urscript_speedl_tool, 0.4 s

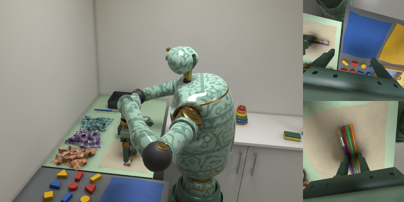R -77 830 1208, -1 100 0, 99 1 -14, 28. L -74 654 961, 0 100 0, -14 0 -99, 110. Base. Camera 857, 1 40 91, 100 -3 0

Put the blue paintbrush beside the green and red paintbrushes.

speedl(in_tool([-0.001, -0.001, -0.016, 0.00, 0.00, 0.00]), a=5) # right
rq_move(190) # right
speedl(in_tool([0.000, 0.000, 0.000, 0.00, 0.00, 0.00]), a=5) # left
rq_move(0) # left
set_base([0.000, 0.000, 0.000])
